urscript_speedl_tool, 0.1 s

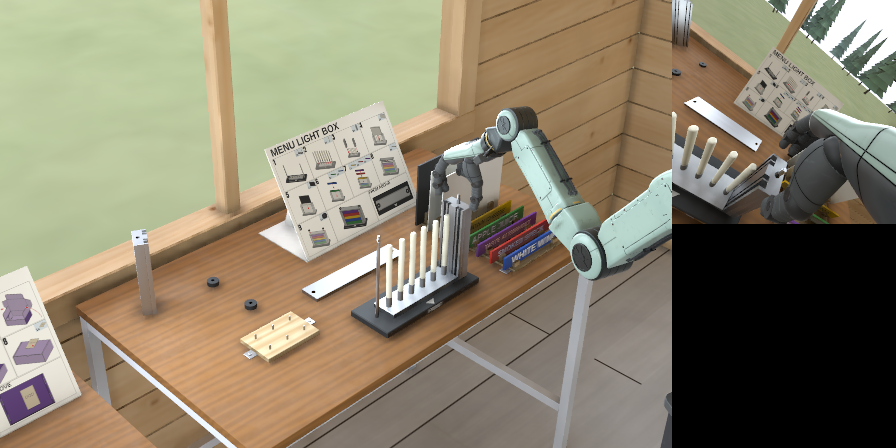R 278 1109 1954, -3 100 3, -66 -4 75, 78, tips 20 7 149, 31 104 150, 9 105 150, -14 48 79. Base. Camera 1344, 0 52 85, 100 1 0

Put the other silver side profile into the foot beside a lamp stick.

speedl(in_tool([-0.018, -0.008, -0.024, 0.00, 0.00, 0.09]), a=5)
rq_move(72)
set_thumb([-0.001, -0.025, 0.000])
set_index([-0.010, 0.019, 0.000])
set_middle([0.000, 0.014, 0.000])
set_ring([0.000, 0.000, 0.000])
set_base([0.000, 0.000, 0.00])
